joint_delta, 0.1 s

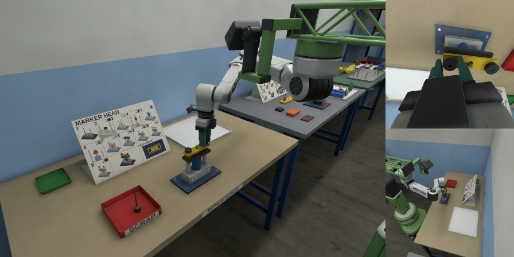R joints 19 96 -107 140 81 -74 -86, 616 237 974, 0 0 -100, -45 89 0, 37. Torso joints 463. Base. Camera -83 773 1484, 74 -50 -45, -56 -83 0

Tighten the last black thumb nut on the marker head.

R496520491501506521212500 B500500500
